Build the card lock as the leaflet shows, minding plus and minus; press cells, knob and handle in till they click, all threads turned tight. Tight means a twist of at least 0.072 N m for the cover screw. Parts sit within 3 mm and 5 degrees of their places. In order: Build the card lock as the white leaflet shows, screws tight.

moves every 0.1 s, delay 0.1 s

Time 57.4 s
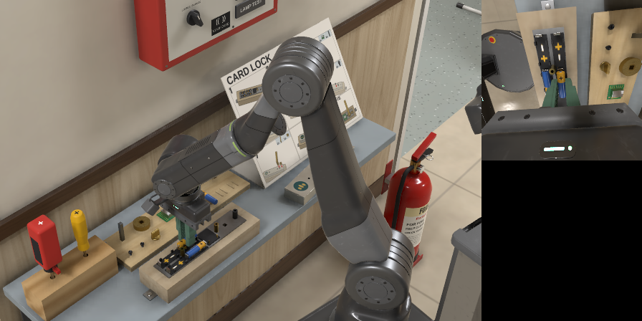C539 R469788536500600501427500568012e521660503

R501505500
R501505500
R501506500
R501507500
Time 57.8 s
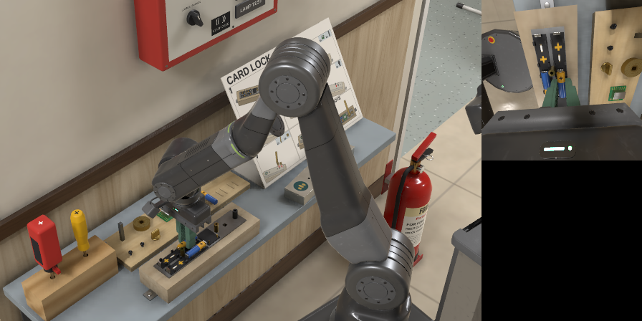C539 R469790536500600501427500568012e519660503

R501505500
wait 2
R501502500500500500510
R501500500500500500505
hold
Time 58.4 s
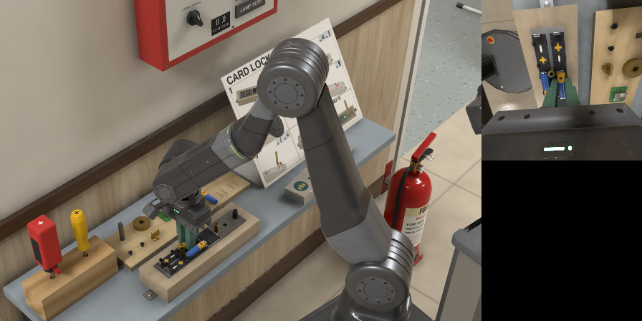C539 R469790536500600501427499568012e519660503

hold
hold
hold
hold
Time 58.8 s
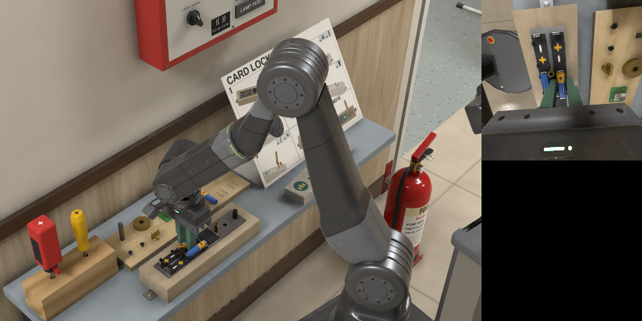C539 R469790536500600501427499568017e519660503

hold
R501491500
R502483502500503500500
R504482512500514500500
R506487524499526500510
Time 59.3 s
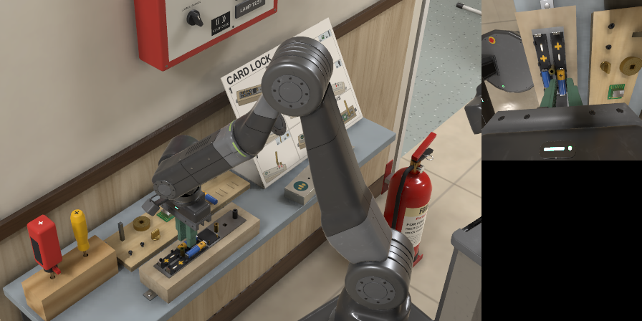C539 R470786537500600501430500572017e523659503

R508495534499533500500
R509503539500537500500
R509507541501538500500
R509509541501538500500
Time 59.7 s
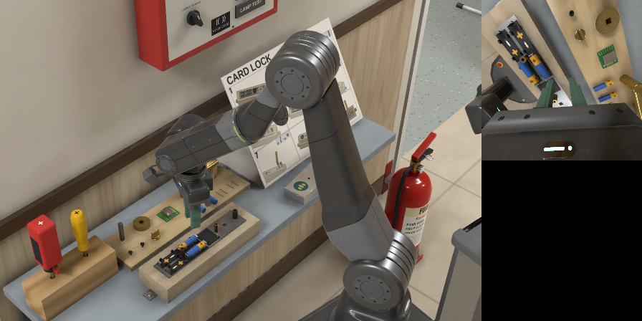C539 R473785552500600500475500597027e522661512

R510509540500537500500
R509509539500536500500
R508508535501533500500
R508507530501529500500
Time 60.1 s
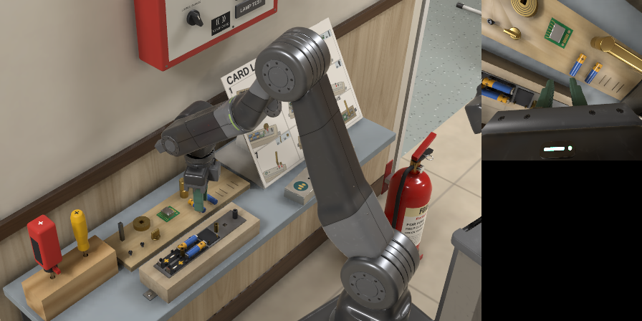C539 R476789570500600500532500595027e519665522

R507506525500524500500
R505505521500520500500
R504503516501515500500
R503502511501510500500
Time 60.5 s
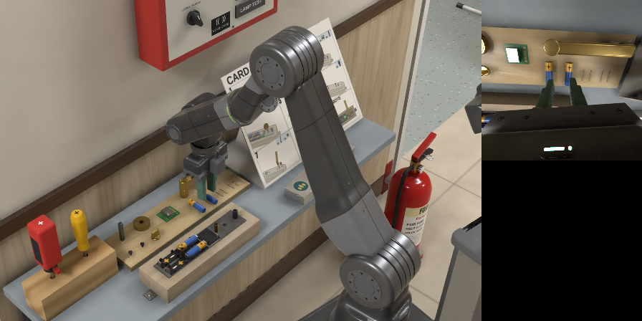C539 R479792581500600500563500578027e518668528

R502501505500505500500
R501501501
hold
hold
